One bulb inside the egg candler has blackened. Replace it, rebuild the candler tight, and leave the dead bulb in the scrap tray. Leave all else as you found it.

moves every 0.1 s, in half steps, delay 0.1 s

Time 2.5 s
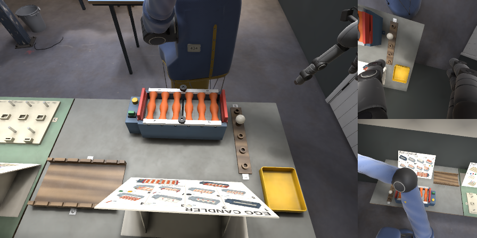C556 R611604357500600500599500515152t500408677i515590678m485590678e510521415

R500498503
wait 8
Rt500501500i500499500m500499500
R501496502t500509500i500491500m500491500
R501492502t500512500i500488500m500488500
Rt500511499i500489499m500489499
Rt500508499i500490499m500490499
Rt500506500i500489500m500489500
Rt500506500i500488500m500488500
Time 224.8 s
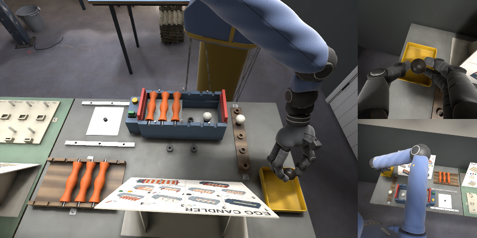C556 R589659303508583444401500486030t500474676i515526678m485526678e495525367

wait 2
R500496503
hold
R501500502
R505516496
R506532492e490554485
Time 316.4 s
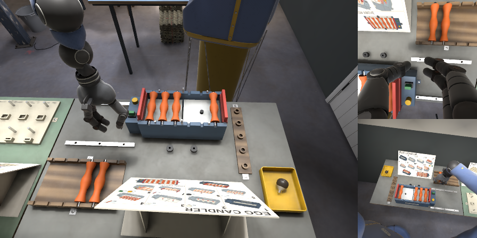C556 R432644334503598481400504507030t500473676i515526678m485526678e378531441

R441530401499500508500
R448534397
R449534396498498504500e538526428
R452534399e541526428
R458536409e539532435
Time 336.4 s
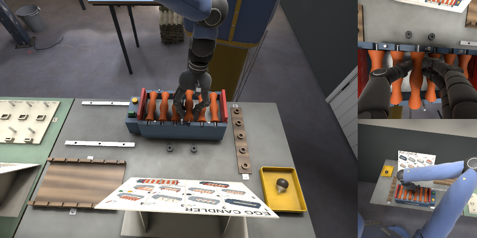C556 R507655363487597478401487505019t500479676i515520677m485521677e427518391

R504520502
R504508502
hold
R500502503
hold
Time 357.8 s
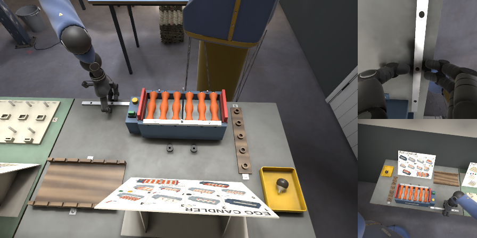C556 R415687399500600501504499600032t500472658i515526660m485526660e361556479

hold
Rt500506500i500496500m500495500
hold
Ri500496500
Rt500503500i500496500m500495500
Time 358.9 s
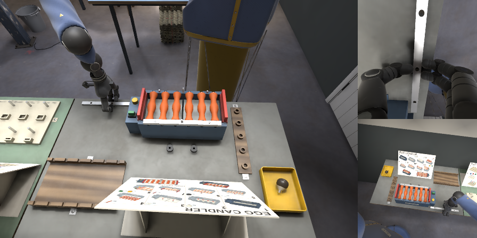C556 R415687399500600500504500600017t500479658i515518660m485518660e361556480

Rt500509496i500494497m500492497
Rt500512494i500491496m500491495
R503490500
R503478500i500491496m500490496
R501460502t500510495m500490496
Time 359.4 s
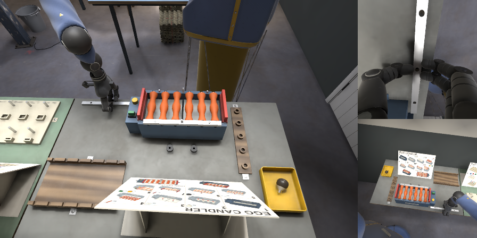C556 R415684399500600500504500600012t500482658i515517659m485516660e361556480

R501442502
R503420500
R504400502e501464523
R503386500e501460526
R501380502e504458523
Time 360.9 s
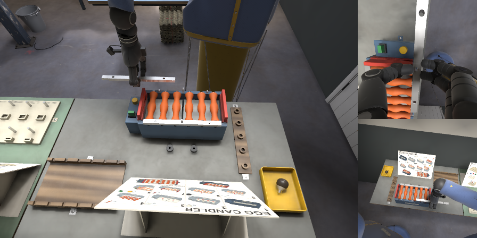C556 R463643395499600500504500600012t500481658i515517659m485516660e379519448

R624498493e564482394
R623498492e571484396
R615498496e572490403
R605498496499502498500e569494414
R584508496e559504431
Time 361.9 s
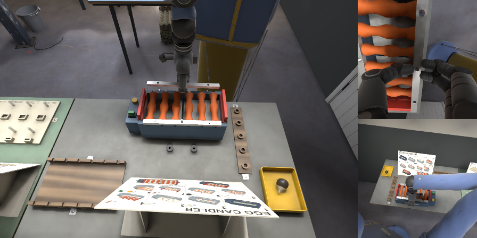C556 R502650392500600500505500600012t500481658i515517659m485516660e407517408

R504500502
hold
hold
hold
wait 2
R503506500500498500500
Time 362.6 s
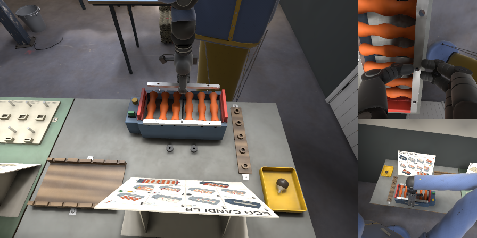C556 R502650392500600500505500600012t500481658i515517659m485516660e407518408

R506516500
R504516502503498500500
R501510502504500499500
R501504502507500499500
R503502503507500499500
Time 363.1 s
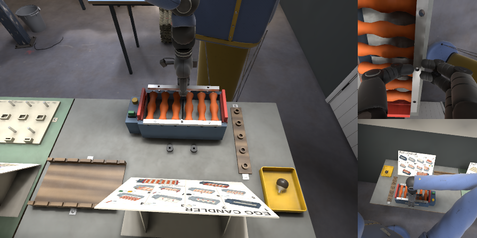C556 R502654392501600503503497600012t500481658i515517659m485516660e407522406

R505502503507500499500t500510495m500490494
R504504502508500501500
R501508502e502506496
R503512503e500508497
R504510502497500500500
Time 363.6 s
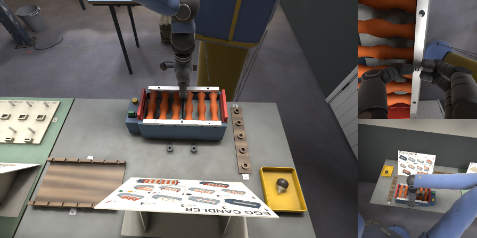C556 R503656393501600509503491600012t500481658i515516659m485516660e408523404

R501508502494500500500
R501506502493500501500
R503504500491500502500
R504502499491500502500
R503502500493500501500
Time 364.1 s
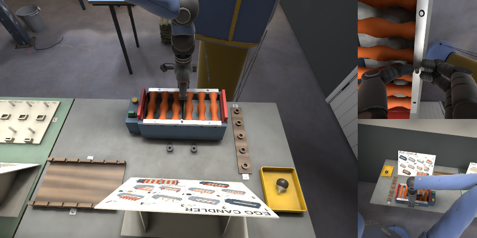C556 R503659392500600502503498600012t500482658i515517659m485516659e408525403

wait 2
R503502500t500507497i500493497m500492497
Rt500502499i500497499m500497499
Rt500499500i500501500m500501500
Rt500498500i500502500m500502500
Rt500497500i500503500m500503500
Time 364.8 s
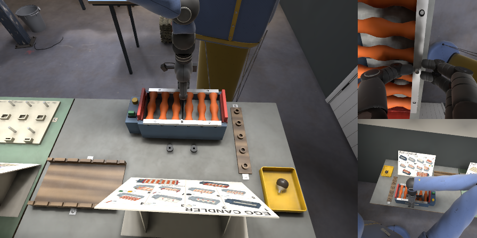C556 R503660392500600501503499600017t500479658i515518659m485518660e408525403

Rt500496500i500504500m500504500
R501498502t500489501i500513500m500513500
Ri500511500m500511500
Ri500507501
hold
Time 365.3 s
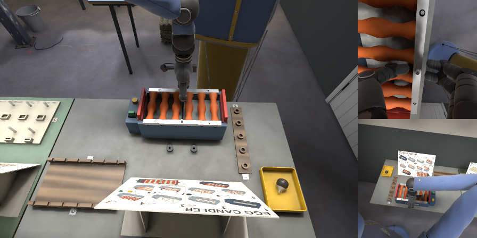C556 R502660392500600501503499600040t500468659i515530660m485530660e407525403

hold
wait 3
R503494500
R501478502
R501458502500498500500
R501434502498490501500e491450532
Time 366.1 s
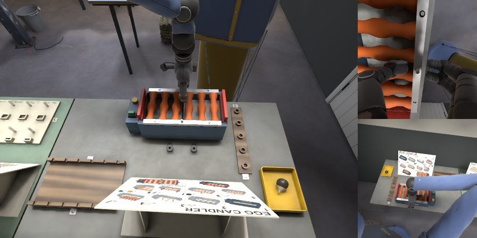C556 R502655392500600501503499600040t500468659i515530660m485531660e407522406

R500420494498478501500e490438540
R493442464500458500500e489462533
R485476431502440499500e489492518
R479494412503432500500e493504504
R477496409500430500500e500502500
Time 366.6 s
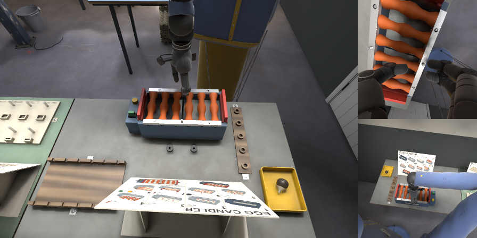C556 R499644382500600500466500594040t500468659i515530660m485531660e406513411

R478496410497430500500
R479496412497430500500e513490494
R478498410498430501500e524482488
R478498408498430501500e524486485
R477500406497428500500e522494483
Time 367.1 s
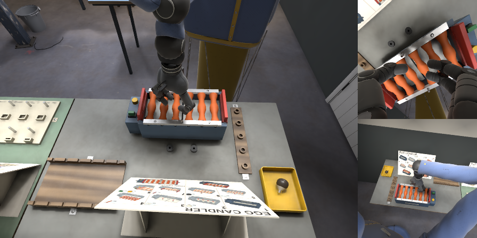C556 R492644357500600501415500552040t500468659i515530660m485531660e411510408

R478506410497430500500e524500479
R482542431497446500500e521524469
R490580455498466501500e513550460
R497596479497482500500e507560462
R502594496e501562470
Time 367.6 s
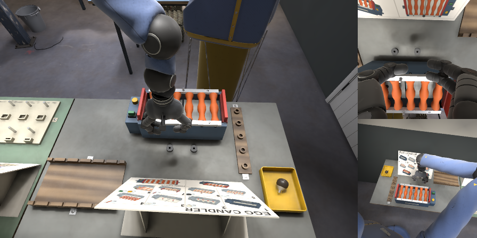C556 R487656337500600501400500505040t500468659i515530660m485531660e417517399

R504578505
R502562506
R504542505
R503528503
R503514503
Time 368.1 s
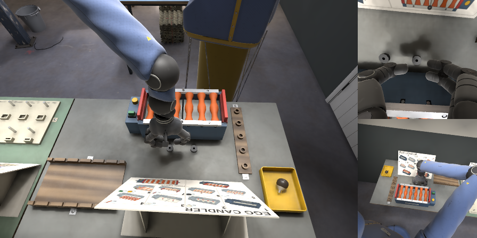C556 R487674337501600500400500504040t500468659i515530660m485531660e417528395

hold
R501498502
hold
R503498500
hold
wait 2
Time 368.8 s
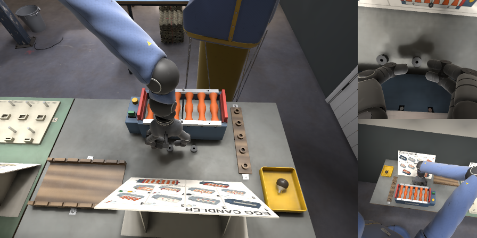C556 R487675337501600500400501504040t500468659i515530660m485531660e416528395

R503514500
R504532499
R504540499
R504538499
R504528502
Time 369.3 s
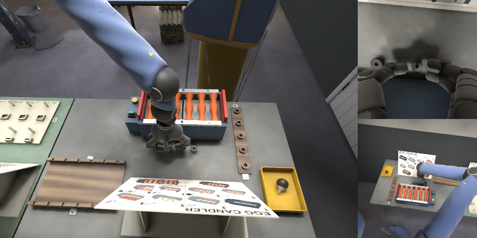C556 R487684337500600501400500504040t500468659i515530660m485531660e417534392

R504518502
R503508500
hold
hold
Rt500506500i500496500m500496501
Rt500507500i500495500
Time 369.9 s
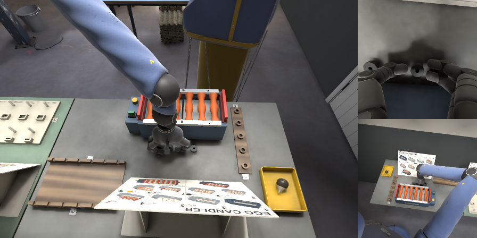C556 R487686337500600500400500504038t500469659i515530660m485530660e417536391

Ri500495500m500495500
Rt500503500i500495500m500495500
Ri500495500m500495500
Rt500502500i500495500m500495500
Rt500503500i500495500m500495500
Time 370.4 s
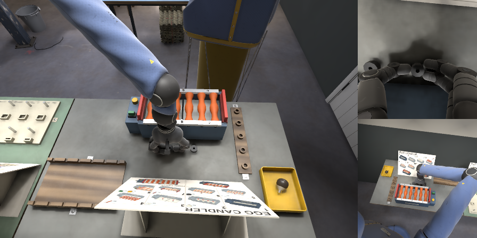C556 R487686337500600500400500504024t500475659i515522660m485522660e417536391

Rt500503500i500495500m500495500
Rt500499500i500495500m500498500
Ri500495500m500500499
Rt500503498i500499499m500497499
Rt500509496i500497497m500494497
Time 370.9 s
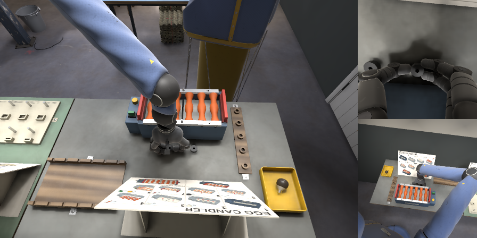C556 R487686337500600500400500504019t500476659i515517660m485519660e417536391

R503496503i500497497
R503484503i500495497m500494497
R503466500t500507497i500494497m500493497
R503444500t500508497i500493498m500492497e499464511
R501426502e499450517
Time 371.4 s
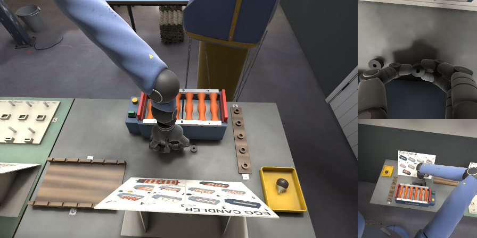C556 R487680337501600500400501504017t500478658i515517659m485518660e417532393

R501404502501488502500
R503388503501476502500t500509496i500493497
R504378502500466500500t500510495i500492496m500491496
R505382509500458500500t500511494i500491495m500490495e507416539
R511406541501452502500
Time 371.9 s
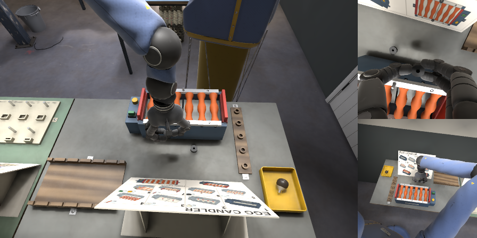C556 R488648339500600499403500475016t500479658i515516660m485518660e417510403

R523434575503448500500
R528466600503452500500t500511495
R529488613503454500500
R531500616503456500500e490482522
R534502616503458500500e494482518
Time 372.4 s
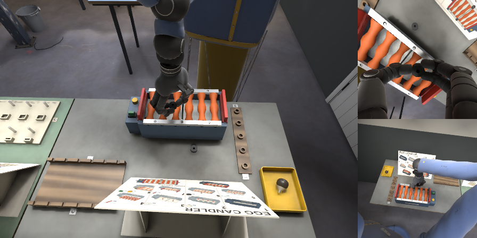C556 R494641364500600499421500438016t500479658i515516660m485518660e415499412

R532500607501460502500e493488514
R527498596502464499500e493492514
R524500580502470499500
R519500565503478500500
R512500545503484500500
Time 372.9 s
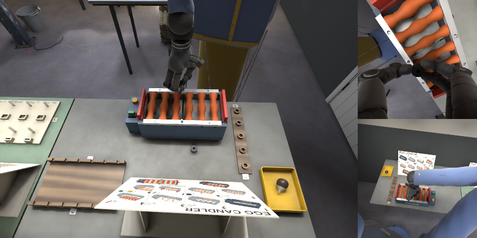C556 R501642389500600499445499416016t500479658i515516660m485518660e415495414

R509500529503490500500
R507498515502494499500
R505498506
R503498503
R503498503
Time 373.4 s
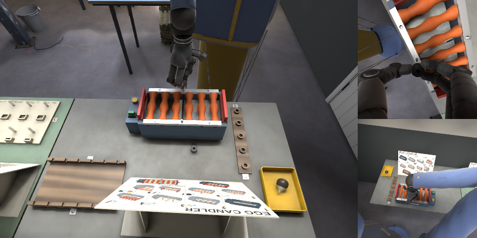C556 R502642392500600500449500414016t500479658i515516660m485518660e415495415

hold
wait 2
R504512502500500503500
R505528503e510516478
R505536503497500503500
R505536503
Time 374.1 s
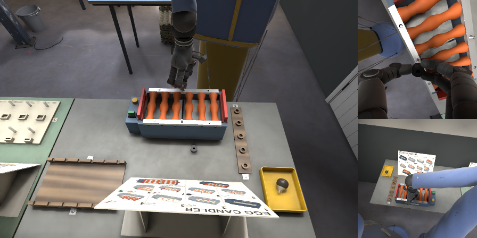C556 R503647392499600499449499414016t500479658i515516660m485518660e418498410

R503530503
R501524502
R501518502502500499500
R503514500t500510496m500489495
R503506500502500499500t500509496i500492496m500490495
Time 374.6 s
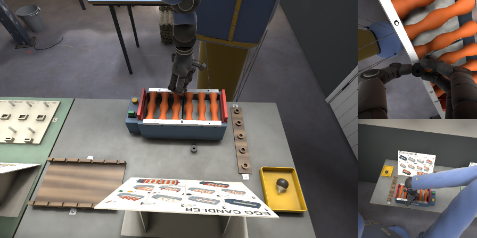C556 R503654392499600500449500414016t500479658i515516659m485518660e417504406

Rt500507497i500494497m500492496
R501500502t500508497i500493497
Rt500509496m500491496
Rt500511495i500491496m500490495
hold
R501500502500506500500
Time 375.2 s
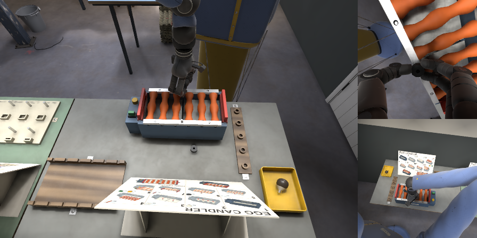C556 R503654392500600500449500414016t500478658i515516659m485517659e417504406

R501500502500540500500e494502502
R501500502498576501500
R501500502498592501500e491508502
R501500502500594500500
R501500502500594500500e490508504
